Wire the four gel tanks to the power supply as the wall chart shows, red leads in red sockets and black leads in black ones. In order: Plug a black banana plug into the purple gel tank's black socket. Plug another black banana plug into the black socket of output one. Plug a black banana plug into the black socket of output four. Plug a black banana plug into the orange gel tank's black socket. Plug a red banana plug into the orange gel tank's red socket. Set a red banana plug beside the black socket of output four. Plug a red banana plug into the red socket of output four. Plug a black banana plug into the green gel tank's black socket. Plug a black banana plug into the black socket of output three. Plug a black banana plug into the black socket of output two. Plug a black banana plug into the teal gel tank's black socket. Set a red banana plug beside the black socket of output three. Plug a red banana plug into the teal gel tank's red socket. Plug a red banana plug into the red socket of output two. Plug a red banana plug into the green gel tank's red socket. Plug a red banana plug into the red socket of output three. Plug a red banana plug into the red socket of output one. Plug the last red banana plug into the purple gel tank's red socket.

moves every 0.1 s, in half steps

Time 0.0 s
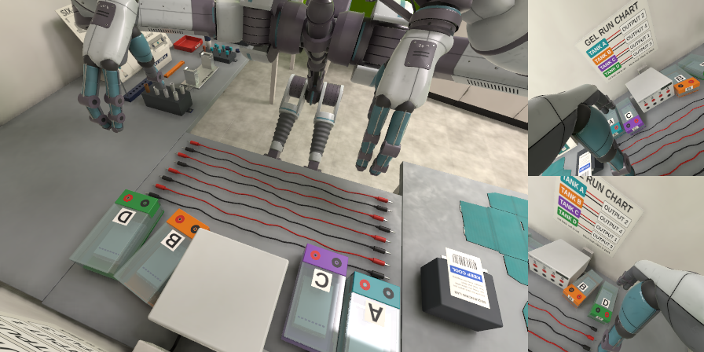C552 R443576354500600500467500406119t521486652i530630654m506630655e382572455 L555575334499600499533501594119t521514652i530370654m506370654e674558354

hold
B496500500
B486500500
B472500500
B458500500
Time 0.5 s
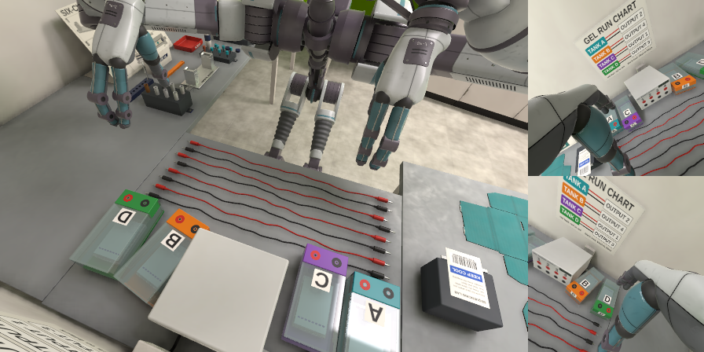C552 R445577360500600501467501406119t521486652i530630654m506630655e384572461 L558576340500600500533500594119t521514652i530370654m506370654e676558359

B448500500
B441500501
B439501501
B441501500
B446500500
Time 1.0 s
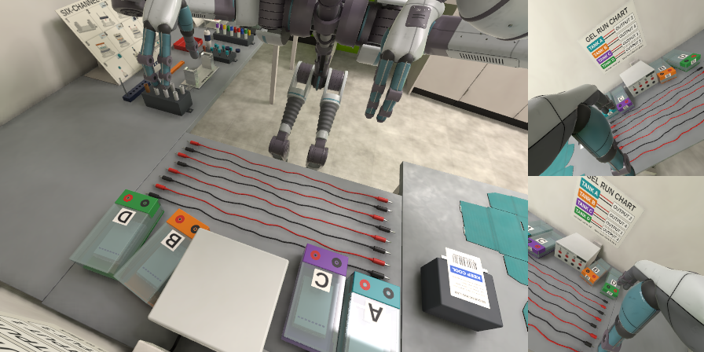C552 R457576392500600500467500406119t521486652i530630654m506630655e394572490 L569575371499600499533501595119t521514652i530370654m506370654e686558388

B453500500
B464500500
B477500500
hold
hold
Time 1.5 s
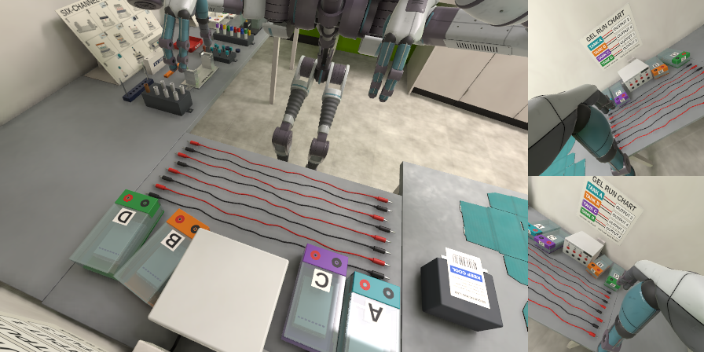C552 R461575405500600500467500405119t521486652i530630654m506630655e400572506 L574574385499600499533501595119t521514652i530370654m506370654e692558405

hold
hold
hold
hold
hold
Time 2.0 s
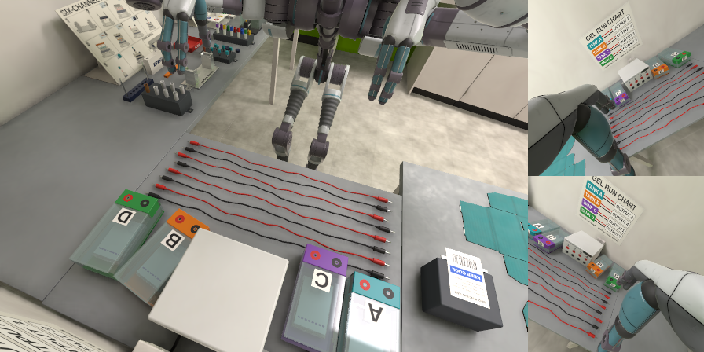C552 R461575404500600500467500405119t521486652i530630654m506630655e400572505 L573575384499600499533501595119t521514652i530370654m506370654e691558404

hold
hold
hold
hold
Li499500500m500508500
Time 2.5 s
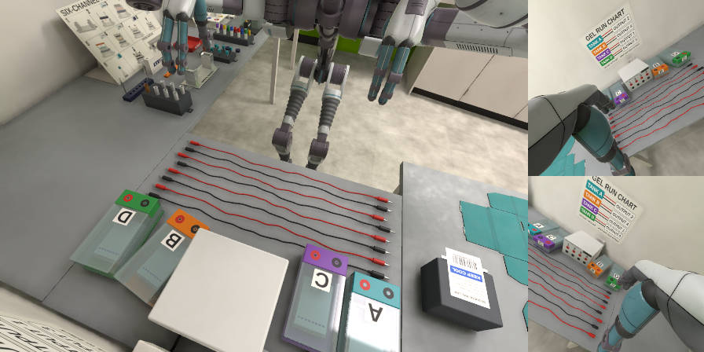C552 R461576404500600500467500405119t521486652i530630654m506630655e400572505 L573575384499600499533501595119t521514652i530370654m506370654e692558404

Li496500500m500532494
Li494500499m501561471
Li493500499m502562446
Lm502537453
hold
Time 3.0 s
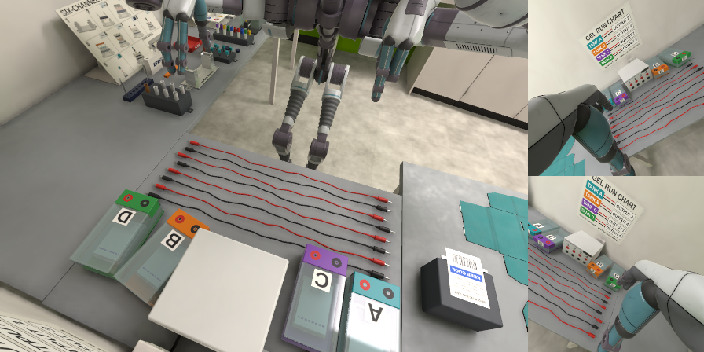C552 R461576404500600500467500405119t521486652i530630654m506630655e400572505 L573575384499600499533501595086t522514652i522371653m508443605e692558404

Lm501503491
Lm501501493
hold
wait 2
Rm500499500
Ri498500500m500485501
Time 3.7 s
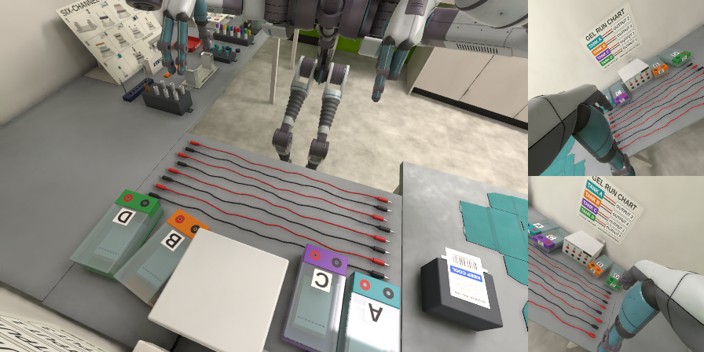C552 R461576404500600500467500405119t521486652i530630654m506630654e400572505 L573575384499600499533501595085t522514652i521370653m509446593e692558404

Ri495500500m500447484
Ri493500499m502431455
Ri494500499m503448446
Rm502479462
hold
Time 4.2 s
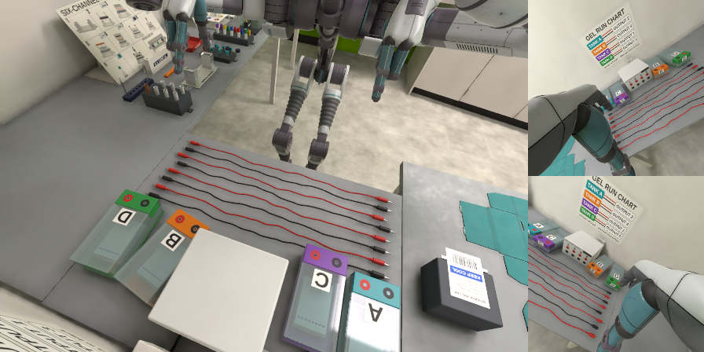C552 R461576404500600500467500405086t521486652i522629653m508556606e400572505 L573575384499600499533501595085t522514652i521370653m509446593e692558404

Rm500499492
hold
Rm500500496
hold
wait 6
R498502499i500498501 L501502498i500503501
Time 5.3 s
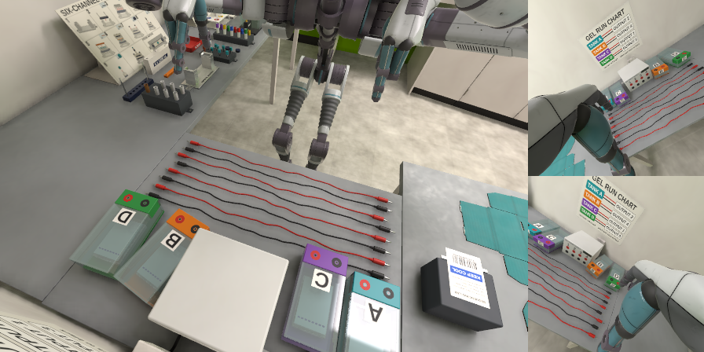C552 R461576404500600500467500405085t521486652i522629653m508554593e400572505 L573575384499600499533501595085t522514652i521371653m509446593e692558404

R493512490t500504501i500489502 L502510486t500496501i500511502
R489522482t500507502i500486502 L505520471t500493502i500514502
R483534470502500505500t500509501i500486501 L506530454500500496500t500491501i500513501
R478544461503500512500t500510501i500489500 L506536443495500491500t500490500i500511500
R477554454506500520500t500511500i500490500 L505544432492500483500t500489500i500510500
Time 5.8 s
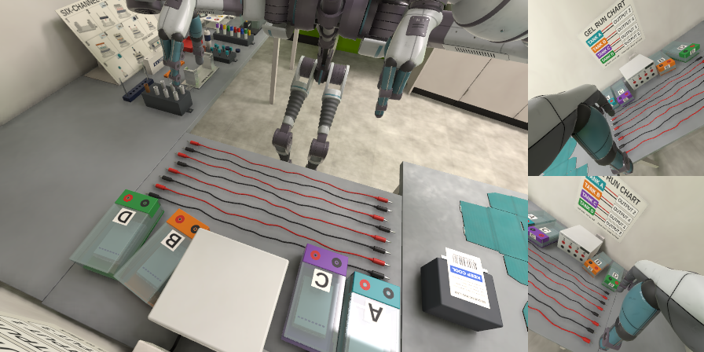C552 R456584397494600502467500405063t522498654i522609655m508554593e400575503 L575582373504600498533501595063t522502653i522390655m509446593e692562403

R474558451507502528500t500510500i500490500 L506552426489500477500t500490500i500510500e476508480
R474560451508502530500t500509500i500490500 L507556419487498472500t500490500i500510500e472506476
R476560452507500532500t500509500i500489500 L507556419486498469500t500489500i500511500e462506472
R477558454508500535500t500509500i500489500 L506556421484500468500t499490500i500511500e460504473
R476556456508500535500t500509500i501489500e519502449 L505556423484500468500t500490500i501511500
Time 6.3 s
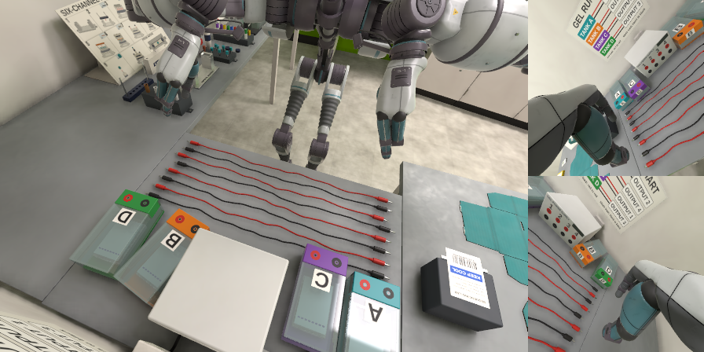C552 R449598385469595510467499406042t522512654i522594655m508554593e403577490 L578595353528595488532502595041t521487653i522405655m509446593e684564397

R478556457509502533500t500509500i501489500e518502451 L507556424485500466500t500490500i501511500
R480556458507500532500t500510500i501489500e521506450 L504556425483500466500t500490500i501511500
R480562458509500533500t500510499i501489500e521512450 L505562423483500466500t500490500i501511500
R478560457508500535500t500510500i501494500e519510454 L505560423484500468500t500490500i501505500
R479566459508500535500t500511500i500496500e522516453 L508566426484500468500t500489500i500504500
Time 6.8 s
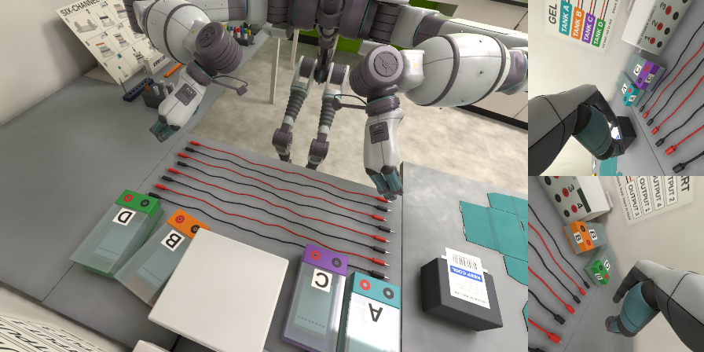C552 R441616373440578519466497406018t522528654i524578655m508554593e409579477 L581612329558578476532505595016t521470654i523422655m509446593e672566389

R481568460507500532500t500511500e524520452 L507568428484500468500t500489500i500502500
R482572463507500532500t500501500i500498500e526520453 L505570432485500471500t500497499i501506499
R482578467508500530500t500504498i501494498m500500499e525526456 L504578438487500472500t500499500i500501500
R488574474507500523500t500502500i500500499m501500500e520526465 L504574453490502480500t500498500
R493568486504500515500t500505500i500502500e515526476 L502570472492502488500t500495499i500503499
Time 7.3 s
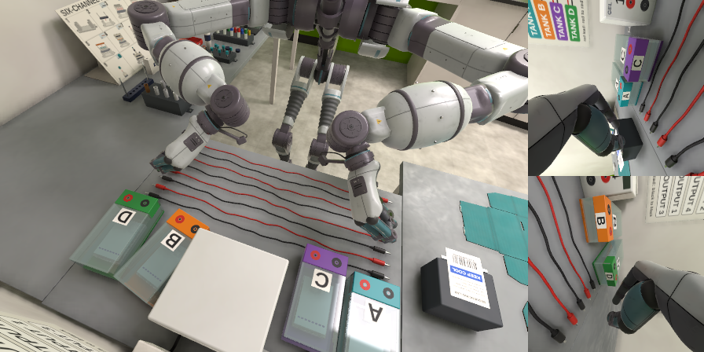C552 R436634364423559525466496406008t522536653i524575654m509554592e415586465 L583631313575559470533506594007t522463653i524424655m509446593e660572383

R498550495500498509500m500500501 L502556486t501487497i502511497m500500496
R500538500t500503499i500497500m499500500 L500542496t500499500i500498500m499500500
R499522502t500510497i501489497m500500497 L500522500
Rt500501500i500501500m500501500 L499508502
Rt500503500i500499500m501500500 Lm500500501
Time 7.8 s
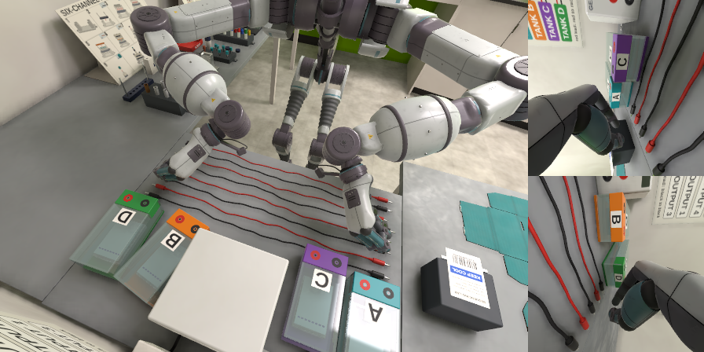C552 R436641364421557524467495406000t522543652i524572654m509555592e416590463 L583639312576557469533508594005t521460653i524424654m508446593e658577382

Rt499496502i499506502m500500502
R500504500 L500504500
R497520501 L500520500501500498500
R497536503t500499500 L502538501501502498500
R494546504i500501500 L501548503
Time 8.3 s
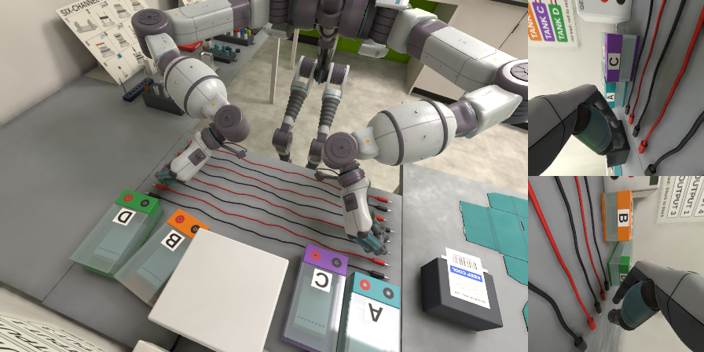C552 R435646364421557524467495406005t521540653i524576655m509554593e416592463 L583644312576557468534507594005t521460653i524424655m508446593e657579382

R497544503e499514502 L501548503e496518498
R498536504 L501538503
R499526502 L501526503
R500520500 L499520502
R500514500 L500514500
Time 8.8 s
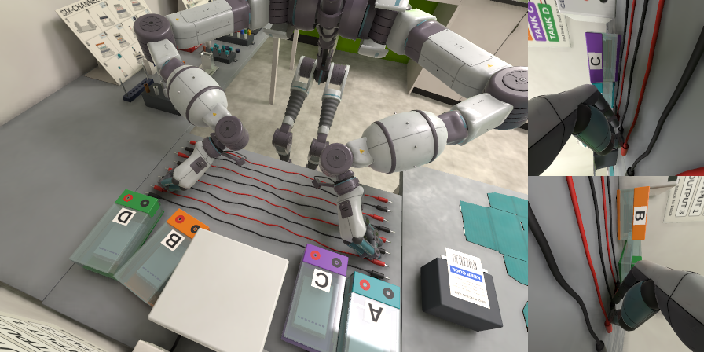C552 R435654365421557524467495406005t521540653i524576655m509554593e417595463 L584652313576557468534507594005t521460653i524424655m508446593e656584381

R500508500 L500508500
R498508499
Rt502500500 L498502499503502499500
hold
L499500497500500500500
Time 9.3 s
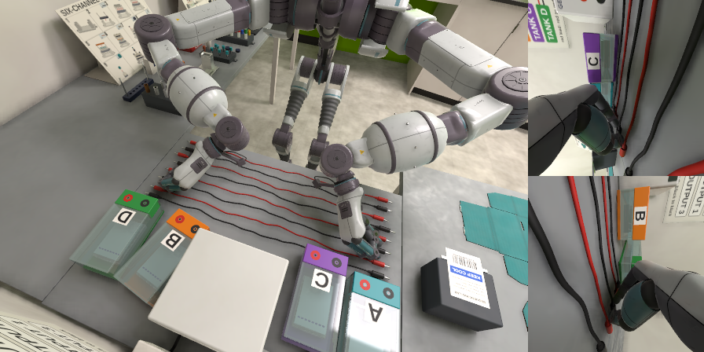C552 R435654365421557524467494406005t520540653i524576655m509554593e417596463 L584653313576557468535506593005t521460653i524424655m508446593e656584381

Rt503500500
hold
Ri500501500
R500504500498500499500 L498504499
R499500502496500500500t504501500
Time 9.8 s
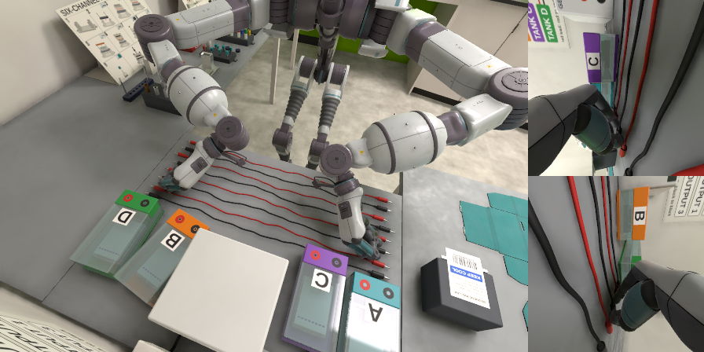C552 R435654365421557523467493406006t520539653i524576655m509554593e417596463 L583653313576557468535506594005t520460653i524424655m508446593e656584381

L500504500
R500500500497500501500
hold
hold
hold
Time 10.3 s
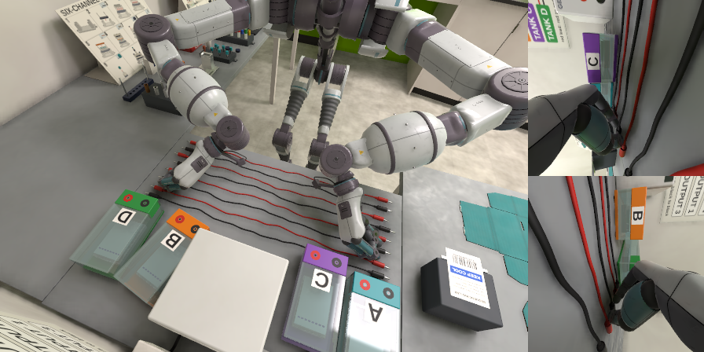C552 R435654365421557522467491406006t521539653i524577655m509554593e416596464 L583653313576557468535506594005t520460653i524423655m508446593e656584381

Lt502500501i499500501
hold
L501502498
Lt503501500i500501499
Rt504501501 L501500498
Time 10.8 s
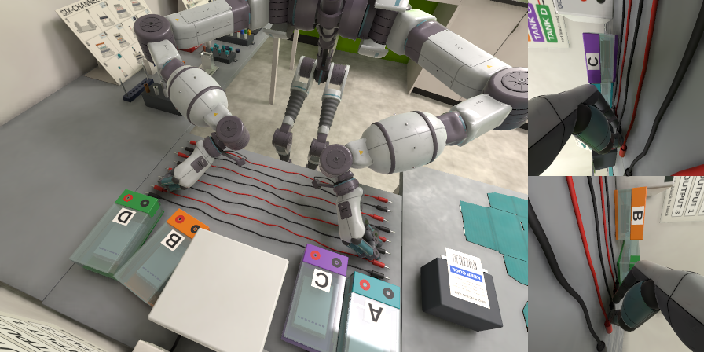C552 R435654365421557522467491406006t521540653i524577655m509554593e416596464 L583653313576557468535506594005t521460654i524424655m508446593e656584381

hold
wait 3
R498504499
R498506499t503500499
hold
hold
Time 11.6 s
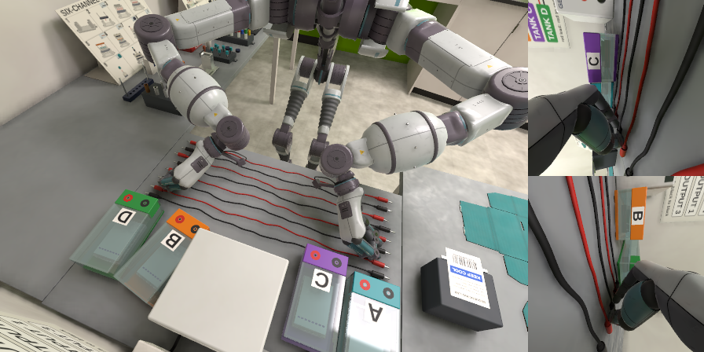C552 R435654365421557522467492406006t521539653i524577655m509554593e417596464 L584653313576557468535506594005t521460653i524424655m508446593e656584381

hold
Rt504501500 Lt502500500
hold
Rt502501500i500499500 Lt501498500
Rt501504500i500496500 Lt500495500i500503500
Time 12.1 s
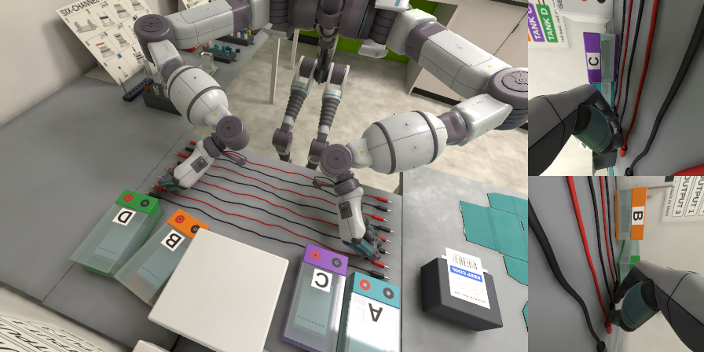C552 R435654365421557522467492406006t521539653i524577655m509554593e417596464 L584653313576557468535506594005t521460653i524424655m508446593e656584381

hold
Rt501504500i501496500 Lt500495500i500504501
Rt501504500i500496500 Li500504500
Rt501504500i500496500 Lt501497499i501503499
Rt502503499i501497499 Lt501491497i501508497m500500497
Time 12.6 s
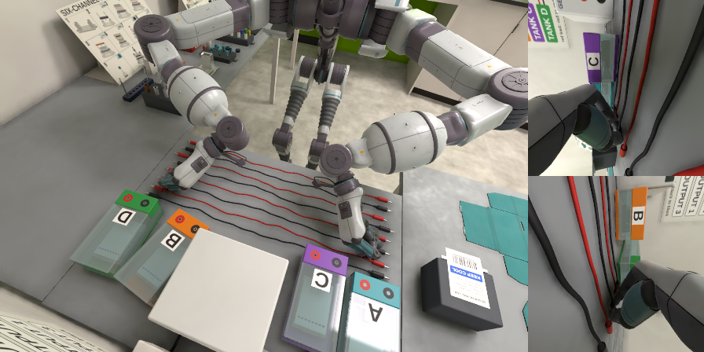C552 R435654365421557522467491406000t520543653i524572655m509554593e417596464 L584653313576557468535506594000t521456654i524427655m508446593e656584381

Rt503510497i502490496m500500497 Lt502485495i502513495m500501496
Rt503516494i503484493m500499496 Lt502484494i503515494m500500496
Rt503517494i503482493m500499496 Lt502483494i503516494m500500496
Rm500500496 Li503517494m501500496
Rm500500496 Lm501500496
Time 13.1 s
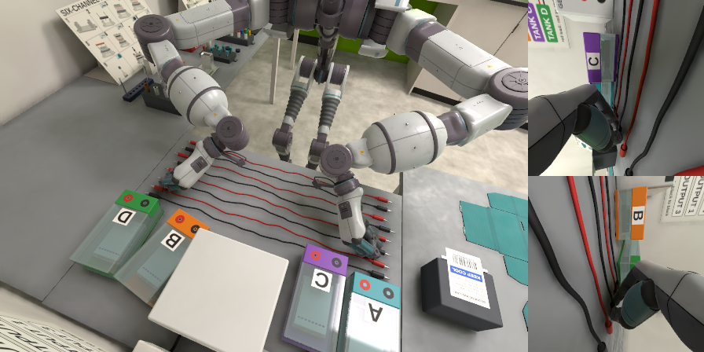C552 R435654365421557522467491406000t520545652i524571654m509554589e416596464 L584653313576557468535506594000t521454653i525428654m508446587e656584381

Rm500500496 Lt503483495m500500496
Rm500500496 Lt503482494m500500496
Lm500500496
Rm500500496 L500500500i503518493
R502496501 L500496500m500499498
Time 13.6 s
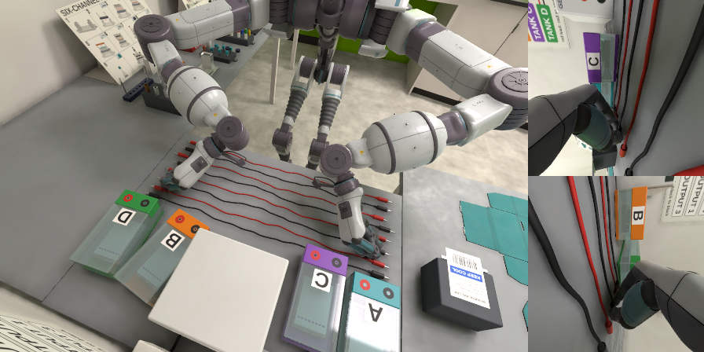C552 R435654365421557522467491406000t520545652i524571654m509554582e416596464 L584653313576557468535506594000t521454653i525428655m509446580e656584381

R502492501 L498490499
R503486499t502514496i502486495m500501498 L497486501
R503484499t502508498i502491498 L497484503
R503488499t502506498i501493498m500502498 L497488501
hold
